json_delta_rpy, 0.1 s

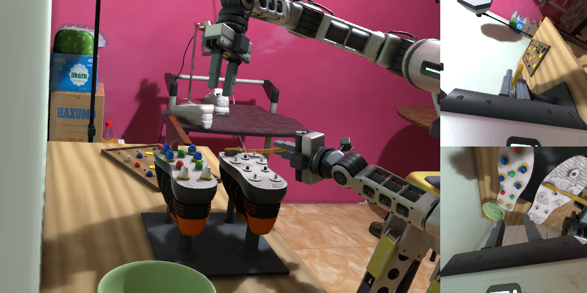R 605 -31 1135, 18 43 -88, -79 -47 -39, 40. L 429 -82 990, 42 -91 -7, -17 0 -99, 8. Base. Camera 920 1096 1350, -27 -92 -28, -96 24 12

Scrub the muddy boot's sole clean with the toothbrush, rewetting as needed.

{"left": {"position": {"x": 10.6, "y": 0.1, "z": 0.3}, "grip": 0.00}}
